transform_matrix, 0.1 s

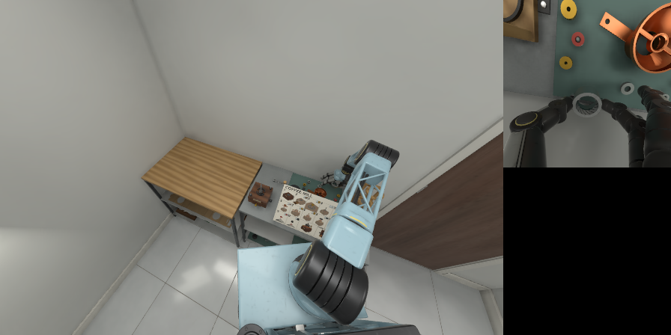R 715 -525 84, 9 -1 -100, 35 94 2, 46, tips 0 -36 176, 30 96 176, 0 33 178, -30 97 175. Base. Camera 17 196 1187, 64 -5 -77, -8 -100 0
matrix: -0.933 0.347 0.092 0.715 0.348 0.938 -0.008 -0.525 -0.089 0.025 -0.996 0.084; gripper: 0.046; thumb: 0.000 -0.036 0.176; index: 0.030 0.096 0.176; middle: 0.000 0.033 0.178; ring: -0.030 0.097 0.175
base: 0.000 0.000 0.000

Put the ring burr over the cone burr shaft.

matrix: -0.934 0.346 0.089 0.718 0.347 0.938 -0.005 -0.499 -0.085 0.026 -0.996 0.128; gripper: 0.031; thumb: 0.000 -0.024 0.173; index: 0.030 0.095 0.176; middle: 0.000 0.016 0.173; ring: -0.030 0.094 0.176
